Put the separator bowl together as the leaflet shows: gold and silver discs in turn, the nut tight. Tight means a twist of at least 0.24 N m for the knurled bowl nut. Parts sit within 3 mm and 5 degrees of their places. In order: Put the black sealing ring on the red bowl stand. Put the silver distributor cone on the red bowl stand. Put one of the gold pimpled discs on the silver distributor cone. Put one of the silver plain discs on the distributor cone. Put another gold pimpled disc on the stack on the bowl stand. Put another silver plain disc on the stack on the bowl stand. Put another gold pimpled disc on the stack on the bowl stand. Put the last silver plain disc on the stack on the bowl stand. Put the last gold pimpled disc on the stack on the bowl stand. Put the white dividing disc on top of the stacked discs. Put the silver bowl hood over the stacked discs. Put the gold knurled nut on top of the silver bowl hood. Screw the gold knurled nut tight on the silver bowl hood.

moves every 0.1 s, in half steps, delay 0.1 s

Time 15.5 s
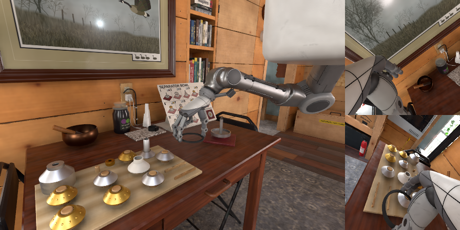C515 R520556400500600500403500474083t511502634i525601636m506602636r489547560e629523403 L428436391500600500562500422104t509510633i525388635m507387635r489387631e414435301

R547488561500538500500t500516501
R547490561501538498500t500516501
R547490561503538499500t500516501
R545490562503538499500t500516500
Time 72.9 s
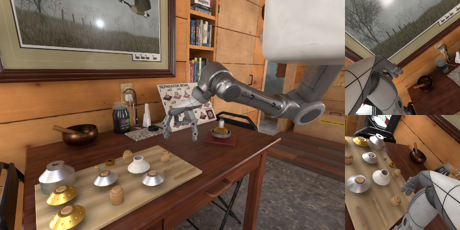C515 R503555386501600501406500533085t510500634i525602636m507601635r489543571e609532396 L428436391500600500562500422104t509510633i525388635m507387635r489387631e414435301

R431518411499480502500e419516479
R433522412499480502500
R441534422499480502500
R452544438499482502500
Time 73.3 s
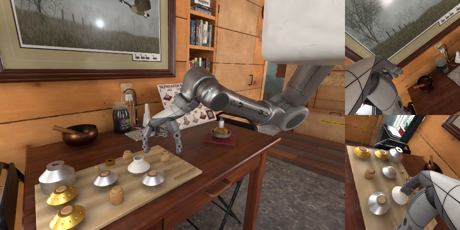C515 R489560368500600501402500519085t510500634i525602636m507601635r489543571e594535390 L428436391500600500562500422104t509510633i525388635m507387635r489387631e414435301

R473548461
R489542484
R500528496
R503512499
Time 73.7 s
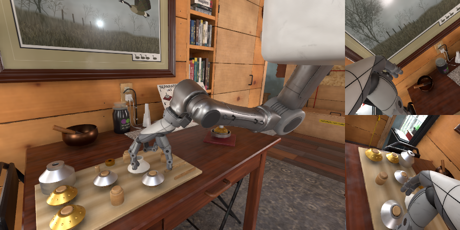C515 R485568363500600500401500515085t510500634i525602636m507601635r489543571e592537387 L428436391500600500562500422104t509510633i525388635m507387635r489387631e414435301

R503504502500500500500
hold
R502500501
R503504499i500499500m500498500
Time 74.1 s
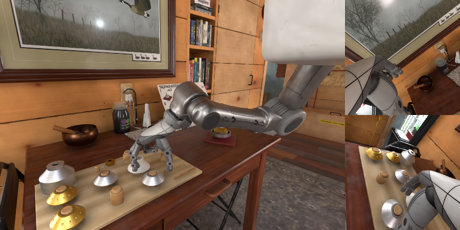C515 R485568363500600500401500515085t510500634i525602636m507601635r489543571e592537387 L428436391500600500562500422104t509510633i525388635m507387635r489387631e414435301

R503520499t501503500i500496500m500496500
R502540501
R502544501i500497500
R502540501m500499500
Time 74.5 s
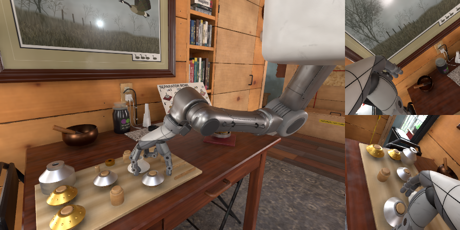C515 R485574363501600500401501515078t511503634i525598636m507598635r489543571e593538385 L428436391500600500562500422104t509510633i525388635m507387635r489387631e414435301

R503524499t500505500i500497500m500496500r500501499
Rt500501500i500499500m500499500r500501500
Rt500503500i500498500m500498500
Rt500499500i500501500m500502500r500500501
Ri500499500m500498500
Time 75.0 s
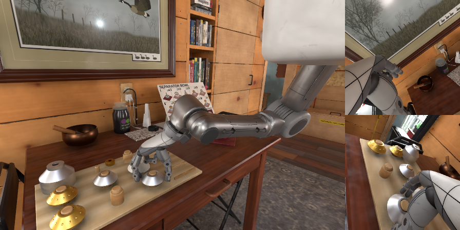C515 R485577363500600500401500515074t511506634i525596636m507596635r489544571e594538385 L428436391500600500562500422104t509510633i525388635m507387635r489387631e414435301

Rt501503500i500495500m500495500
Rt501506500i500495500m500495500
Rt501503500i500495500m500495500
Rt501503500i500496500m500496500
Rt500502500i500499500m500498500
Rt500508500i500498500m500497500r500500497
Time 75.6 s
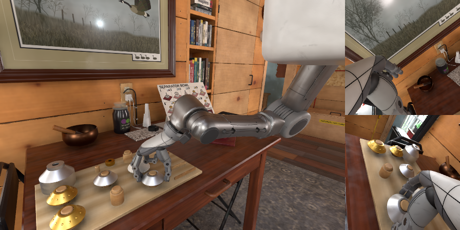C515 R485577363500600500401500515066t512508634i525590636m507591636r489544571e594538385 L428436391500600500562500422104t509510633i525388635m507387635r489387631e414435301

Rt500512500i500496500m500495499
Rt500511500r500500497
Rt500512499i500494500m500493499r500500497
Rt500511499r500500497
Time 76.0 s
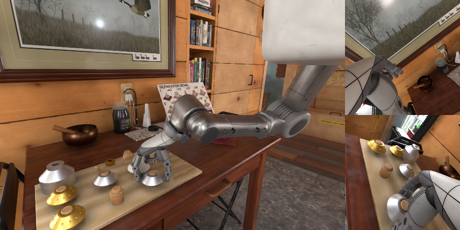C515 R485577363500600500401500515064t512510634i526590636m507591635r489544568e594538385 L428436391500600500562500422104t509510633i525388635m507387635r489387631e414435301

Rt500511499r500500497
Rt500511499r500500497
R503498499t500512500r500501497
R503478499t500512500r500501497e492492516
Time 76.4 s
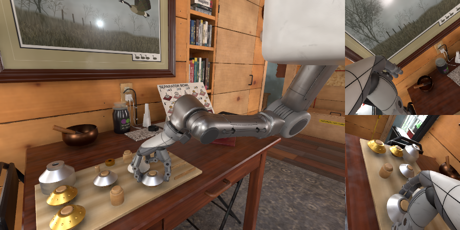C515 R485577363500600500401500515064t512510634i526589636m507590635r489544564e594538385 L428436391500600500562500422104t509510633i525388635m507387635r489387631e414435301

R502452501t500512500r500501497
R506426506t500512499
R515416517500504500500t500512499r500501498
R538430544500512500500t500512499r499502499
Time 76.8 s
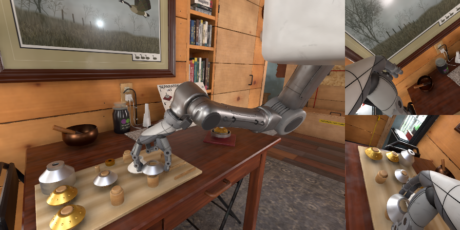C515 R486564365500600500401500516064t512510634i526589636m507590635r489545561e592536389 L428436391500600500562500422104t509510633i525388635m507387635r489387631e414435301

R558454568500518500500t500512499
R574472585500522500500t500512499e566482535
R576484589501522498500t500512499
R576490592501522498500t500512500
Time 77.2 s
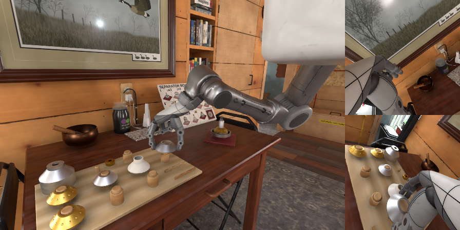C515 R499556381500600500404500529064t512510634i526589636m507590635r488547560e605533394 L428436391500600500562500422104t509510633i525388635m507387635r489387631e414435301

R575492591500522500500t500511500
R576490589500522500500t500512500
R576490589501522498500t501512499
R574490588501522498500t501512499
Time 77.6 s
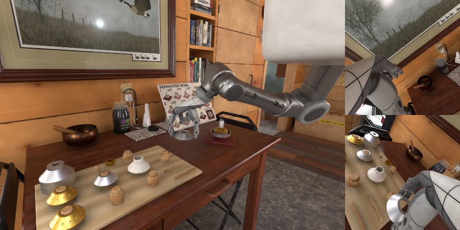C515 R514554399500600500410500543064t512510634i526589636m507590635r488547560e622529398 L428436391500600500562500422104t509510633i525388635m507387635r489387631e414435301

R573490590501522498500t501512499e569460523
R574490588501522498500t501512499e567458522
R576490589501522498500t501512500e567458517
R573490587502522501500t501512500e563460512
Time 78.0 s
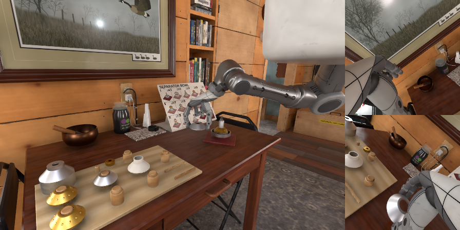C515 R529552417500600499418501557064t512510634i526589636m507590635r488547560e636521401 L428436391500600500562500422104t509510633i525388635m507387635r489387631e414435301

R574490588502522501500t501512500i499495500
R574492588501522498500t501512499
R574490588501522498500t501512499
R574492588501522498500t501512499
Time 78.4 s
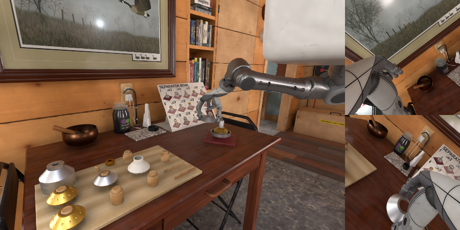C515 R544550436500600499427501569064t512510634i526590636m507590635r488547560e649512402 L428436391500600500562500422104t509510633i525388635m507387635r489387631e414435301

R573494587502522501500t501511499
R570496583502520501500t501511500
R564498574501518498500t501511500
R549506557501516498500t501512500
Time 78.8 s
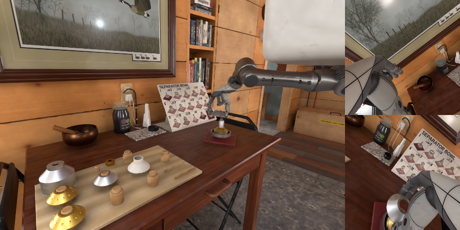C515 R558549453500600499438501578064t512510634i526589636m507590635r488547560e657505402 L428436391500600500562500422104t509510633i525388635m507387635r489387631e414435301

R533512538503512499500t501512499
R515510517t501512499
Rt501512499
R499500497t500511499
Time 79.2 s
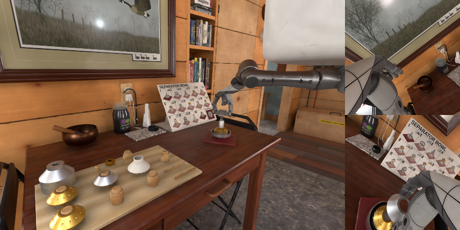C515 R562550459500600500442500581064t512510634i526589636m507590635r488547560e658505401 L428436391500600500562500422104t509510633i525388635m507387635r489387631e414435301

R499502497500502500500t500511500
R499502497t500512500
R499500497t500512500
Rt500512499i499495499
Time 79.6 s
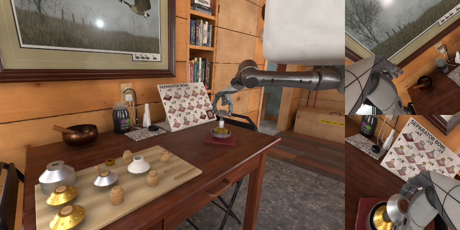C515 R562550458500600500443500582064t512510634i526589636m507590635r488547560e658505401 L428436391500600500562500422104t509510633i525388635m507387635r489387631e414435301

Rt500512499
Rt500512499
R499500497t500512500
Rt500512500
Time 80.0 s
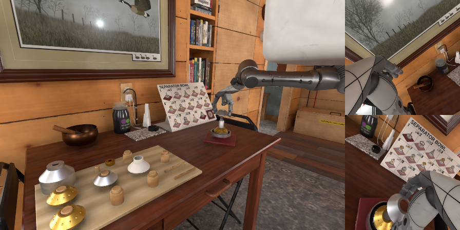C515 R562550458500600500443500582064t512510634i525589635m507590635r488547560e658505401 L428436391500600500562500422104t509510633i525388635m507387635r489387631e414435301

Rt500512499
Rt500512499
Rt500512499
R499512497t500512499
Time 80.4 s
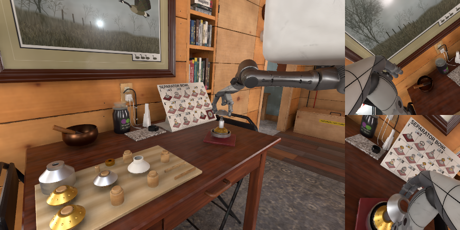C515 R562550458500600500443500582064t512510634i525589635m507590635r488547560e658505401 L428436391500600500562500422104t509510633i525388635m507387635r489387631e414435301

R499534497t500512499
R501550498t500512499
R501556498t500511500
R501548498t500511500
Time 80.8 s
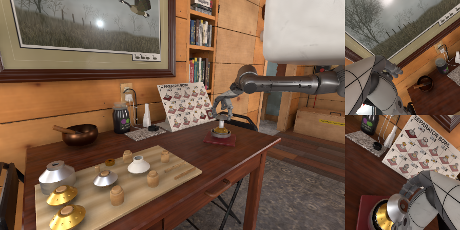C515 R562559459500600500442500582064t512510634i525589635m507590635r488547560e656509398 L428436391500600500562500422104t509510633i525388635m507387635r489387631e414435301

R501536498t500512500
R499530497t500512499i500495500
R499532497t500512499
R500536496t500512499
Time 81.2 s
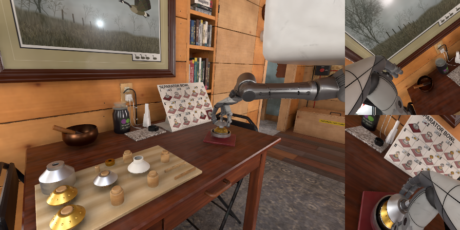C515 R562566458500600500442500582064t512510634i526589635m507590635r488547560e655512396 L428436391500600500562500422104t509510633i525388635m507387635r489387631e414435301

R501536498t500512500
R501528498t500512500e494504501
R501514498t500512500
Rt500512499
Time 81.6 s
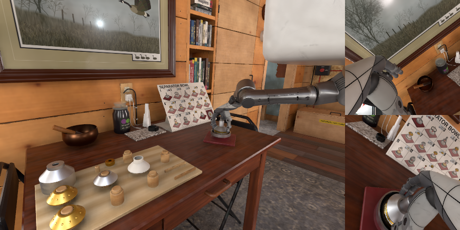C515 R562571458500600500443500582064t512510634i526589635m507590635r488547560e654514395 L428436391500600500562500422104t509510633i525388635m507387635r489387631e414435301

Rt500512499
R499500497t500512499
Rt500506500i500497500m500497500
Rt500500501i500499500m500499500
R501498498t500499500i500501500m500501500
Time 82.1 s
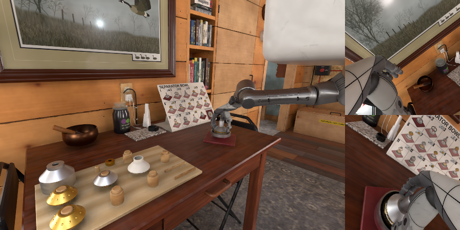C515 R562571458500600500443500582065t512509634i526590635m507590636r488547560e654514395 L428436391500600500562500422104t509510633i525388635m507387635r489387631e414435301

hold
R501498498t500500499i500502500m500501500
Rt500499500m500501500
Rt499496500i500504500m500504500
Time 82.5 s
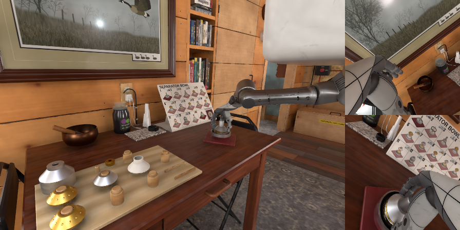C515 R562571458500600500443500582068t512508634i526591635m507592636r488547560e654514395 L428436391500600500562500422104t509510633i525388635m507387635r489387631e414435301

hold
Rt500499500i500505500m500504500r500498504
R499486497t500499500m500503500r500499505
R499460497t499496500i500506500m500506500r501499506
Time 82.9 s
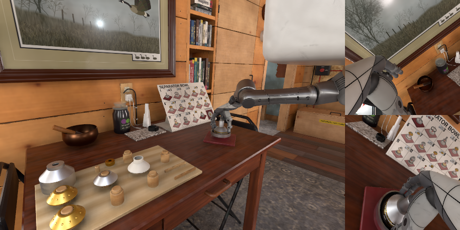C515 R562570458500600500443500582075t511505634i526596635m507596636r488546563e655514395 L428436391500600500562500422104t509510633i525388635m507387635r489387631e414435301

R499430497i500505500r501499506
R498406496
R483402482500496500500r500498504
R462416456500492500500
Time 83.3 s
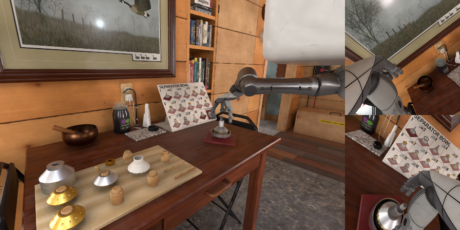C515 R561553457500600500442500581084t510501634i526601635m507601636r489544569e657507400 L428436391500600500562500422104t509510633i525388635m507387635r489387631e414435301

R439446432498490499500r500499502
R426480419498488499500
R419502412498486499500
R418510409500484500500
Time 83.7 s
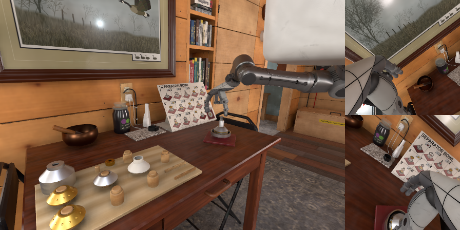C515 R547546442500600500436500577085t510500634i526601635m507601636r489543571e649511403 L428436391500600500562500422104t509510633i525388635m507387635r489387631e414435301

R418510409500484500500e430542505
R418510409500486500500e426540505
R418510409499486502500
R418512409497486501500
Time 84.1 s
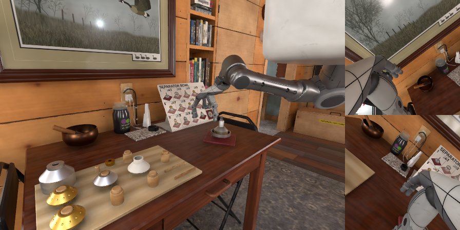C515 R530548424500600500428500570085t510500634i526601635m507601636r489543571e635521402 L428436391500600500562500422104t509510633i525388635m507387635r489387631e414435301

R420512410498484499500
R420510410500486500500
R420510410499486502500
R421510411499486502500e410526488
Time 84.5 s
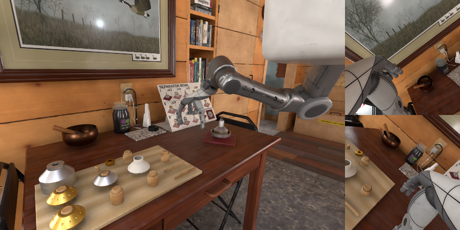C515 R514550406500600500422500562085t510500634i526601635m507601636r489543571e617529398 L428436391500600500562500422104t509510633i525388635m507387635r489387631e414435301

R421510411500486500500e410520488
R421510411500486500500e406518483
R420512410499484502500e408518477
R421512411499484502500e410514473
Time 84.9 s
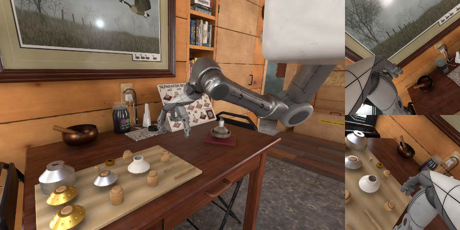C515 R497552388501600500416500554085t510500634i526601635m507601636r489543571e599533394 L428436391500600500562500422104t509510633i525388635m507387635r489387631e414435301

R421510411499486502500e410508471
R421510411499486502500e409504468
R423510413499486502500e413500465
R421510411499486502500e412496463
